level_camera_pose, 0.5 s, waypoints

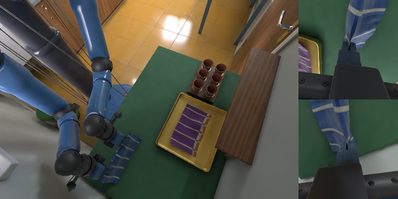R -239 685 -53, 27 95 -15, 83 -31 -47, 2. L -170 684 65, 27 95 -15, -83 31 47, 2. Base. Camera 796, -7 92 38, 100 8 0
R440671237527595485583469453002 L457671266527595485417531547002 B500500500

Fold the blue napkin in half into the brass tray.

R449661240537590480579457457003 L466661270537591480421542544003
